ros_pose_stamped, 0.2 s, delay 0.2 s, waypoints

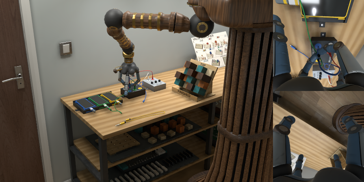R 411 -496 283, 0 0 -100, 0 100 0, 195, tips 0 -110 179, 109 0 179, 0 109 179, -109 0 179. L 625 430 83, 8 -5 -100, 52 86 0, 6, tips 0 13 162, 141 0 162, 0 -13 163, -143 0 160. Base. Camera -1331 1165 938, 85 -34 -39, -38 -93 -1
right_pose: {position: {x: 0.4113, y: -0.4961, z: 0.2830}, orientation: {x: 0.000, y: -1.000, z: 0.000, w: 0.001}}
right_gripper: {position: 0.1954}
right_thumb: {thumb_x: 0.0000, thumb_y: -0.1096, thumb_z: 0.1789}
right_index: {index_x: 0.1095, index_y: 0.0000, index_z: 0.1790}
right_middle: {middle_x: 0.0000, middle_y: 0.1094, middle_z: 0.1790}
right_ring: {ring_x: -0.1094, ring_y: 0.0000, ring_z: 0.1790}
left_pose: {position: {x: 0.6249, y: 0.4300, z: 0.0830}, orientation: {x: 0.268, y: 0.962, z: -0.014, w: 0.043}}
left_gripper: {position: 0.0060}
left_thumb: {thumb_x: 0.0000, thumb_y: 0.0125, thumb_z: 0.1623}
left_index: {index_x: 0.1411, index_y: 0.0000, index_z: 0.1619}
left_middle: {middle_x: 0.0002, middle_y: -0.0130, middle_z: 0.1628}
left_ring: {ring_x: -0.1434, ring_y: -0.0001, ring_z: 0.1599}
base: {forward: 0.0000, left: 0.0000, turn_left: 0.000}

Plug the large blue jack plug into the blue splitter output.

right_pose: {position: {x: 0.4115, y: -0.4965, z: 0.2829}, orientation: {x: 0.000, y: -1.000, z: 0.000, w: 0.000}}
right_index: {index_x: 0.1094, index_y: 0.0000, index_z: 0.1790}
left_pose: {position: {x: 0.6253, y: 0.4288, z: 0.0772}, orientation: {x: 0.268, y: 0.962, z: -0.012, w: 0.045}}
left_gripper: {position: 0.0000}
left_thumb: {thumb_x: 0.0000, thumb_y: -0.0119, thumb_z: 0.1380}
left_index: {index_x: 0.1302, index_y: 0.0000, index_z: 0.1700}
left_middle: {middle_x: 0.0002, middle_y: 0.0225, middle_z: 0.1235}
left_ring: {ring_x: -0.1307, ring_y: -0.0001, ring_z: 0.1697}
base: {forward: 0.0000, left: 0.0000, turn_left: -0.001}
